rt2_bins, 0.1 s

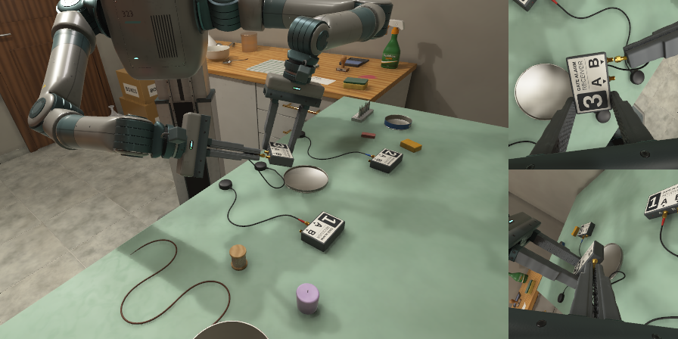R 546 334 121, -35 85 -38, 52 -16 -84, 3. L 476 391 103, 11 -27 -96, 12 -95 28, 54. Camera 1173 390 486, -84 -7 -54, -5 100 -6

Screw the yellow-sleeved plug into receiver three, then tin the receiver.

0 128 128 128 128 128 130 255 128 128 128 128 128 128 175
